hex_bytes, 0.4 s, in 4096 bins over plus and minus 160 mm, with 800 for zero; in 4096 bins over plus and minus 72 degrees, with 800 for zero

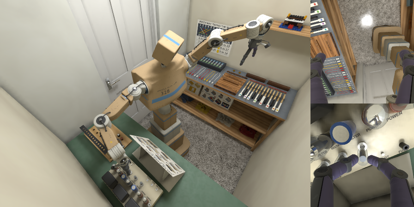R -271 1088 358, 0 100 0, -33 0 94, 14, tips 0 -14 145, 0 16 146. L 590 605 908, 0 100 0, -79 0 -61, 126, tips 0 75 146, 0 -74 147. Base. Camera 1227, -5 74 67, 100 7 0

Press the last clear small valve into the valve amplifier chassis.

80D7F48707F3809800FFF800800800800800800800800800800800800000800800800800800800800800800
